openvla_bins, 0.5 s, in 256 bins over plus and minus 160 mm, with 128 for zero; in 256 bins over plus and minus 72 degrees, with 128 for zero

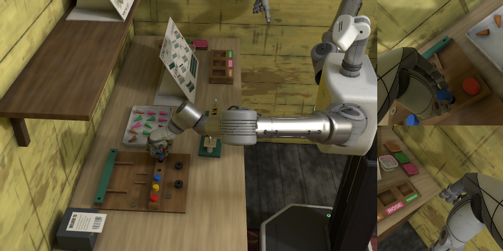R 345 -521 2067, 0 79 61, -31 -58 75, 104, tips 9 -10 133, 25 112 135, 7 113 135, -11 113 131. L -108 107 1678, 0 79 61, 100 3 -4, 18, tips 15 -31 134, 26 -66 135, 7 -65 135, -11 -43 69. Base. Camera 1189, 0 -79 -61

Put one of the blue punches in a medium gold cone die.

128 128 128 128 128 128 255 128 128 128 128 128 128 128 128 128 128 128 128 178 67 126 128 129 129 6 128 124 127 127 130 128 128 130 127 128 127 124 128 128 128
